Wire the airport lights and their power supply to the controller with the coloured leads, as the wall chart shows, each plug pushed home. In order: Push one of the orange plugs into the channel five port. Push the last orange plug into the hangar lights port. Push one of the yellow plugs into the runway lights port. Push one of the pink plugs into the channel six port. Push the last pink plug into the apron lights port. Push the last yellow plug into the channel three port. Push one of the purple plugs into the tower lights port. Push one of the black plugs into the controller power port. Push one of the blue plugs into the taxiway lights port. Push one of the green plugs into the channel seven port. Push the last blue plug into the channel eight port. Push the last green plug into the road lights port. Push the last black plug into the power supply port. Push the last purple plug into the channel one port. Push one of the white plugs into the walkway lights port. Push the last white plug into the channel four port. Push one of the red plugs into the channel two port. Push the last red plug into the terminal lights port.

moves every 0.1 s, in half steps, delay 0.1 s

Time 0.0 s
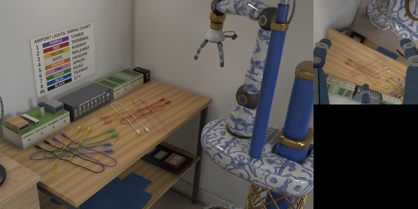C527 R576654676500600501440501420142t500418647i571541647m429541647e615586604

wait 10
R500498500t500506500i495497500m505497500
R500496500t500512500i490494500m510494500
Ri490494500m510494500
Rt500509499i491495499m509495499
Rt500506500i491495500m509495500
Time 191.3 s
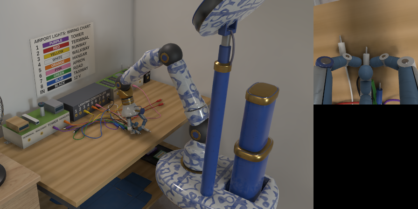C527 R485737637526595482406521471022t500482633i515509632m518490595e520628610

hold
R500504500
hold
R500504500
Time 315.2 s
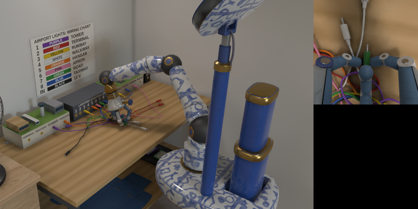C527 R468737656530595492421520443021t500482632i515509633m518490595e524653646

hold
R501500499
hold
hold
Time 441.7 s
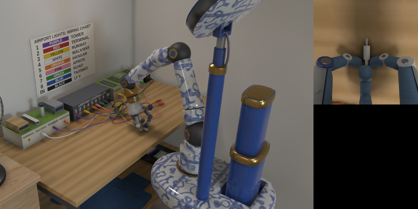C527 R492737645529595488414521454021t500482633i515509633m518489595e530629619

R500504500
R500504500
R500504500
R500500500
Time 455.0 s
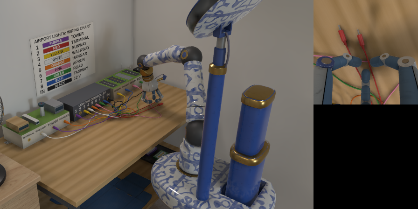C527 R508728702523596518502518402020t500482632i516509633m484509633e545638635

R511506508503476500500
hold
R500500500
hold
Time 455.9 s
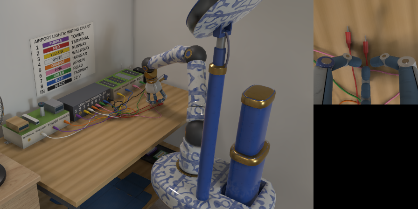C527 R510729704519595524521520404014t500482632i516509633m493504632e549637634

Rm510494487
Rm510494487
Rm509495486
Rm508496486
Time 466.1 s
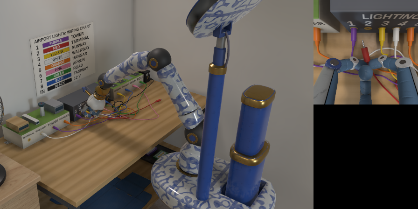C527 R426729655464590524586522545010t500495631i511509632m518490595e508631602

hold
hold
hold
R494498503497508494500
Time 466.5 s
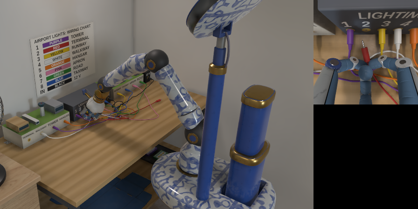C527 R426732656463589526586523545010t500495631i511509632m518490595e506632603

R489498506493514487500
R485498507488518483500
R486496509487516485500
R487496507488514489500
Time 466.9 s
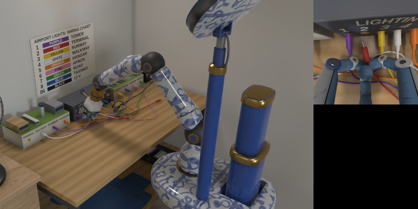C527 R424732657472593524591518537010t500495631i511509632m518490595e502635602

R490498504490512490500
R492498506
R492500506
R493500504506492506500t500503498
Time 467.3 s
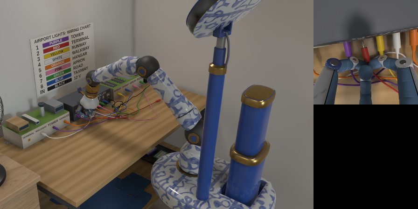C527 R422732658480596520595514528010t500495631i511509632m518490595e497640604

R494500500513484513500
R496498499514480517500i498496499
R496498499513480518500
R497500503513480518500i499496499
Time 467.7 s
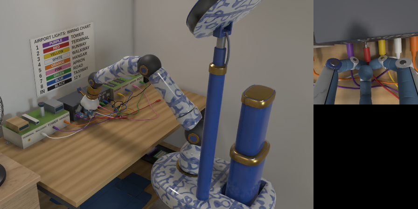C527 R421732659471593524591518537010t500496631i511509632m518490595e500637604

R497500503513482518500
R497500503509488511500
hold
hold
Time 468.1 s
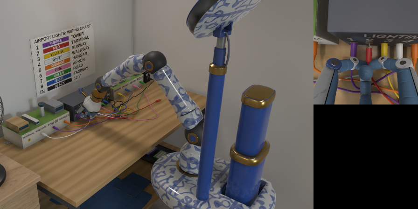C527 R420731659458587527583524550010t500496631i510510631m518490595e504634604

R497498503500498500500
R494500506500490500500
R492502506503482500500
R490502507503478500500
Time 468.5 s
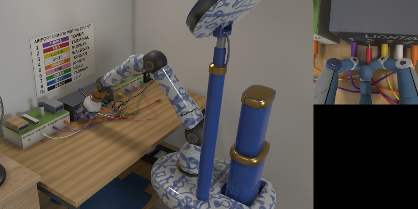C527 R420731659458587526582524553010t500496631i509511631m518490595e505634606

R489502506501480499500
R487504510501488499500t500502499
R486506509i502494501
R486506509i503497502
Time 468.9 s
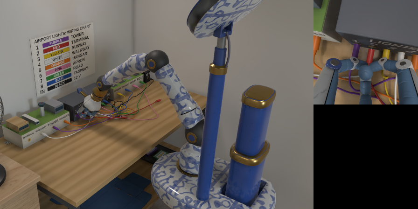C527 R419731660455586523575522563010t500495631i507512630m518490595e506635610

R485506510
R482506513i502496501
R483508512
hold
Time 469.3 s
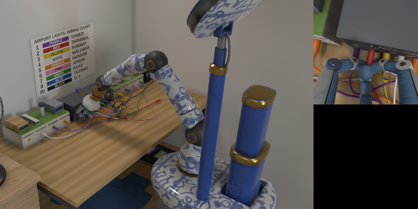C527 R417731660455586523574522563010t500496630i506513629m518490595e505636610

Ri501497501
R492506509
R496506504
R500506503
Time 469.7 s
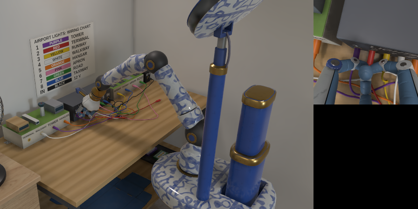C527 R417731660455586523574522563010t500497630i506514629m518490595e505636610

R504506501497502500500
R507504498497504500500
R508504497
R506504497499502499500i499498499
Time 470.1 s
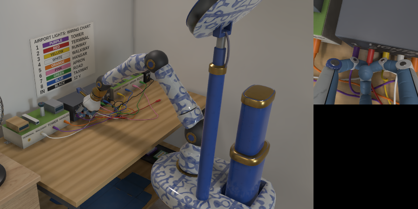C527 R418731660455586523575523562010t500496631i508512630m518490595e506635610

Ri497498498
hold
Rt500501500
Ri495499497
hold
Rt500490501i502494502m479512532
Rt500483502i508496503m472516533
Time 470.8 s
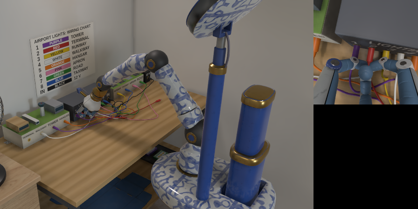C527 R419731660455586523575523562010t500496632i508512631m518490595e506635609

R507492496499500499500t500482502i509496503m473516530
R517470491497496497500t500486501i509498502m476514516
R541448489494484492500t500492500i506497500m482511510
R573438493493462482500t500501499i501499499m490506505e573470523
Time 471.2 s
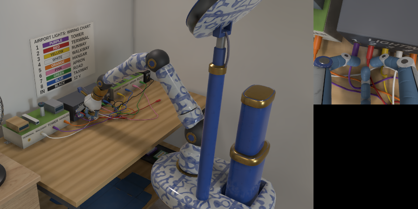C527 R420729659455587522575523562018t500478633i516508634m491505629e508633609

R596440501491442475500t500506500i498501499m498501501e576478534
R608446512492426470500t500507500m503498499
R606458519495414470500m503498499
R595472531498408476500i499501500
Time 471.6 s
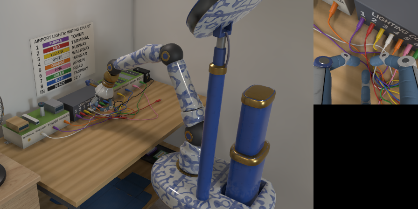C527 R438717658465594504550515585023t500480633i517508633m483510633e523628613

R581486540500406483500
R569498547501404490500
R560504550500404494500
R557506550501404496500
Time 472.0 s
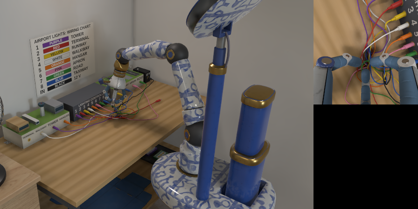C527 R456714665481597488489510599020t500482633i516509633m484509633e528631622

R556506551503404497500
R556506549501406499500
R556506549501406499500e509536542
R555506547504406499500e510532535
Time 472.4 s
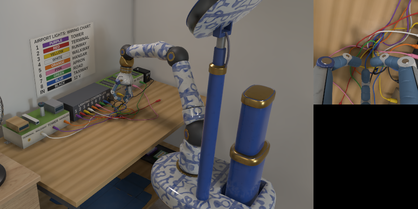C527 R468715675494598480429510569020t500482633i516509633m484509633e529639632

R555506547504406499500
R555506544503406500500
R555508544503404500500
R553510546501404499500
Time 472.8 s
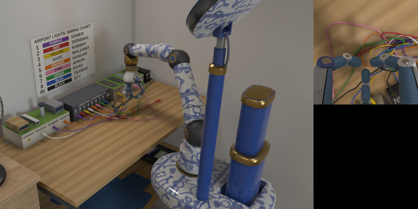C527 R480716685507598483401509509020t500482633i516509633m484509633e532644638

R547514546500406497500
R545520546500406494500
R543526545501406493500
R540526545504406490500e523506511
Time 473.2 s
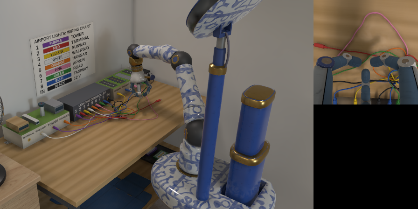C527 R491719695518598491418510444020t500482633i516509633m484509633e535647641

R542528546506406491500e530500507
R542528546507408493500e535492501
R539526543507414493500e541488498
R535522539508422494500e542488496
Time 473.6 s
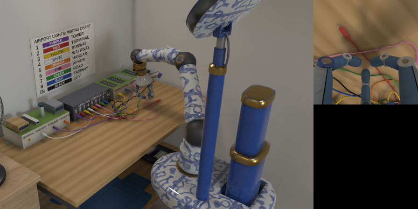C527 R500724705524597508471515406020t500482633i516509633m484509633e541648643

R529520531507434496500
R524514524506448497500
R516508518504464499500
R509504508
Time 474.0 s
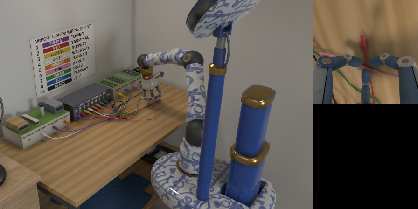C527 R506728712520595523519520404020t500482633i516509633m484509633e548646642

R501500501501496501500
R500500500
R500500500
Rm508496502
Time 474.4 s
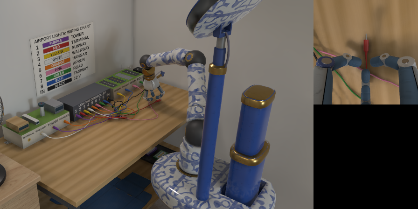C527 R507729714518595526526521406020t500482633i516509633m484509633e550645642

Rm512493494
Rm513493490
Rm513493489
Rm511493488
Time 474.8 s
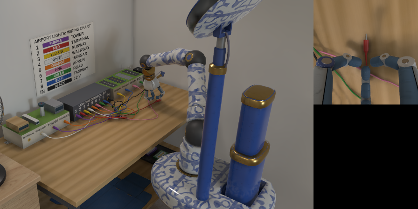C527 R507729714518595526526521406012t500482633i516509633m494503629e550645642

Rm510494487
Rm509494487
Rm508495486
Rm507496486
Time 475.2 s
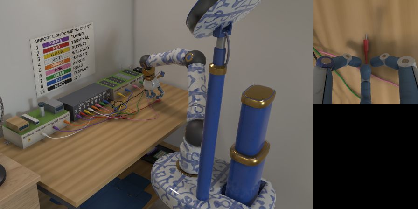C527 R507729713518595526526521406013t500482633i516509633m507496614e550645642

Rm507496487
Rm506497489
Rm505497493
hold
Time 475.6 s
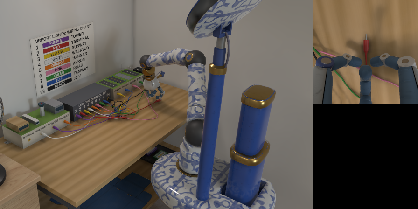C527 R507729713518595526526521406019t500482633i516509633m515491599e550645642

R501504504
R504512510
R507520513
R507524513
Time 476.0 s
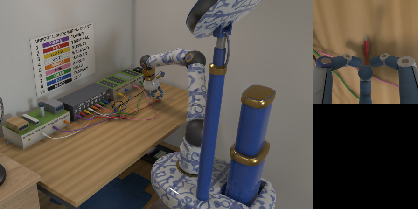C527 R507730714518595526526521406022t500482633i516509633m518489595e550646643

R507526510
R503524506
R501516501
R500508500
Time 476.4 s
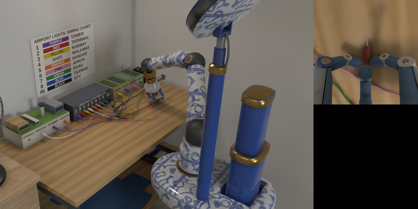C527 R509735716518595526526520406022t500482633i516509633m518489595e550649645

hold
hold
hold
hold
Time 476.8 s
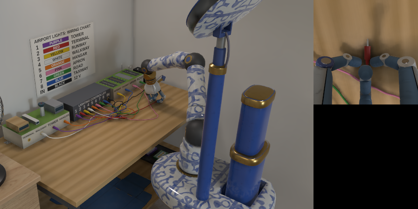C527 R509736717518595526526521406022t500482633i516509633m518489595e550649645

R500500500
R500502500
R500504500
R500504500
R500504500
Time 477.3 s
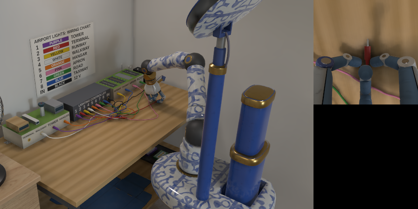C527 R509737717518595526526521406022t500482633i516509633m518489595e550649645

R500504500
hold
R500500500
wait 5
R500498500
hold
hold
hold
Rt500502502i498499501
Ri496498498
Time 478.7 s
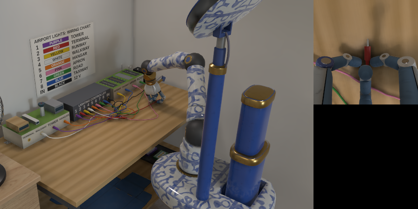C527 R509737717518595526526521406022t500482633i516509633m518489595e550650645

Rt500505499
Rt500506498i496498498
Rt500506497i497498498
Rt500506498i497498499
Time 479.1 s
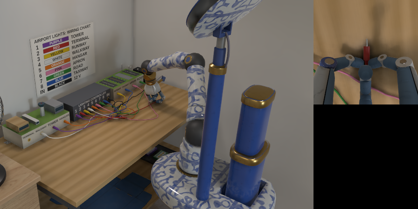C527 R509737717518595526526521406015t500488633i512507631m518489595e550650645

Rt500506497i497498498
Rt500506497
Rt500506497
Rt500506497
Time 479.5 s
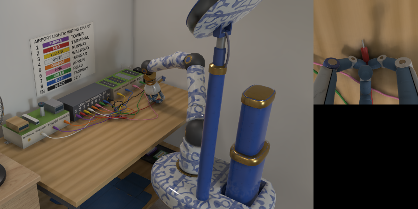C527 R509737717518595526526521406011t500493631i510507631m518489595e550650645

hold
Rt500506497
R501498499500502500500
R513496493497510497500
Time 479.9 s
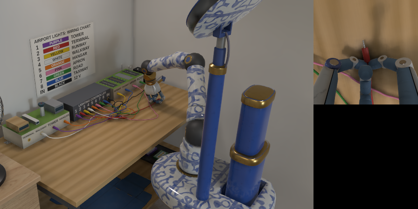C527 R509737717518595526526521406010t500495631i510509631m518489595e550650645

R527494484494518494500
R541494470493528496500
R550494457494536497500
R556494442497542497500
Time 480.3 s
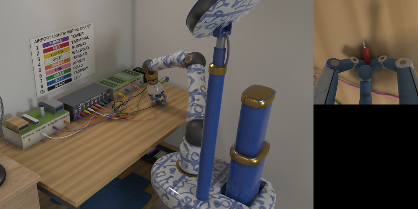C527 R515736712524595519512517402010t500496631i511509631m518489595e550648644

R557496433497546497500
R548498424499548499500
R540500419497548500500
R531500413497546500500e512466464
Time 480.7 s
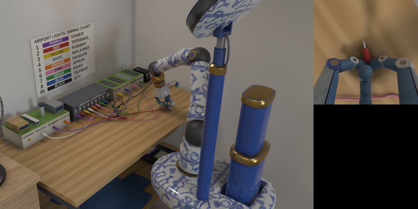C527 R526736697529595510480517403010t500496631i511509631m518489595e554640637

R524498412499546499500e509468462
R513498409499544499500
R503500408497544500500
R493500410497544500500
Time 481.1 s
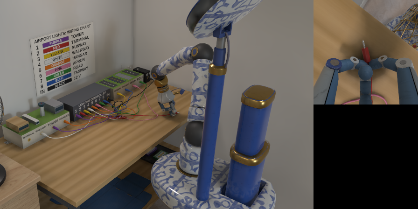C527 R530736679531595501451516415010t500496631i511509631m518489595e555632628

R482498413497542500500
R470498413497542500500
R466500414497544500500
R460500417497546500500
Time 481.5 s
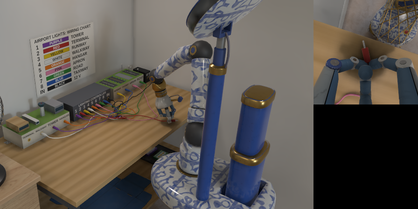C527 R525736660529595491427516433010t500496631i511509631m518489595e552627620

R453498422497548500500
R446498426497550500500
R442498430497552500500e484496493
R439500430497552500500
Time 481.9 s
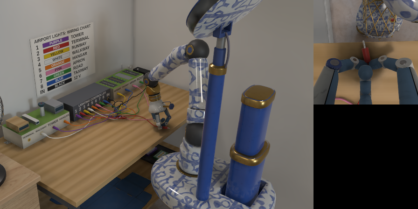C527 R515736644524595482409516462010t500496631i511509631m518489595e548624615

R437498433497550500500
R434498436499548501500
R430498440499546501500
R426498445499544501500
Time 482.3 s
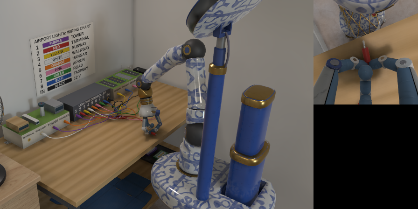C527 R502736630516595474401516496010t500496631i511509631m518489595e544623613

R423496448499542501500
R424496449499540501500
R423496450499540501500
R420496453499540501500
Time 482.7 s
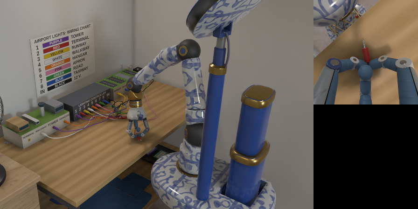C527 R486735619508595470405516525010t500496631i511509631m518489595e539623612

R417496456499538501500
R414496462499534501500
R412494468500532503500e466514509
R412494470501532501500
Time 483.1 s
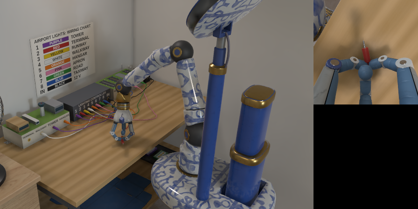C527 R469734611500595469414516549010t500496631i511509631m518489595e532625612

R413494469500532503500
R415494470499530501500
R420492473499528501500
R429494479501524501500
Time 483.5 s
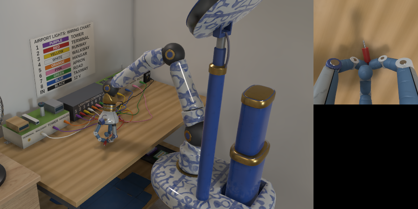C527 R451733605494595470427516566010t500496631i511509631m518489595e523628613

R443496481501518501500
R467498488500510503500
R487498496
hold
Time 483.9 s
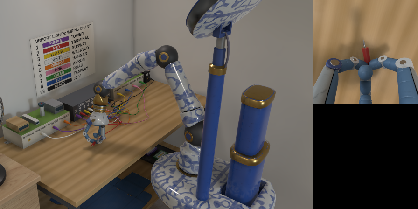C527 R441732602490595471435516574010t500496631i511509631m518489595e516630612

hold
R484498490500502500500
R467498479500504500500
R451496470500506500500
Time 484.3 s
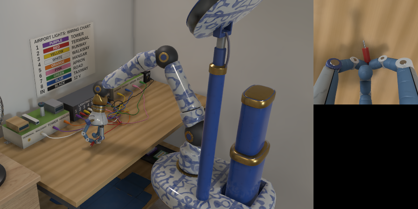C527 R439732601489595471435516575010t500496631i511509631m518489595e516631612

R444496466500506500500
R439494463500506500500
R439496463501506501500
R441496463500508503500
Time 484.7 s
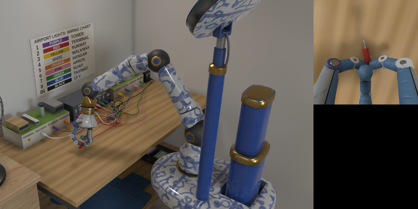C527 R427731594489595471439516577010t500496631i511509631m518489595e508634609

R444496466499508501500
R453496471500506500500
R461496477501504501500
R479498485
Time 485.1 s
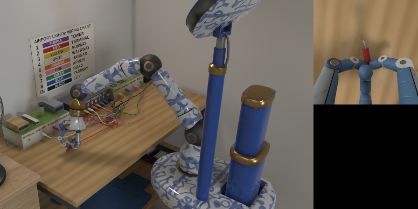C527 R416730587488595472442516580010t500496631i511509631m518489595e500639606

R491498494
hold
hold
R489498495499502501500
R477498486
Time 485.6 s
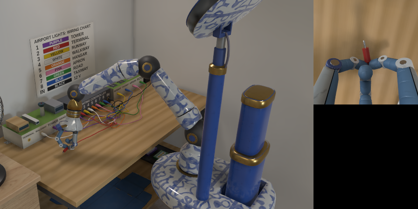C527 R414730586486595473443515581010t500496631i511509631m518489595e498640605

R466498478500504500500
R460498475500506500500
R457496475500510500500
R457498475500514500500
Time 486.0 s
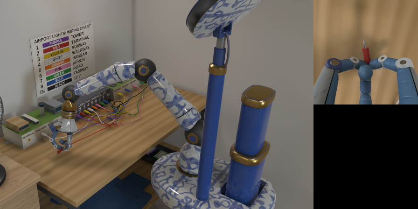C527 R408730582486595472445515582010t500496631i511509631m518489595e493643603

R456496474500518500500
R454496475499522501500
R456496480500532503500e480516481
R457496484500540503500e484510476
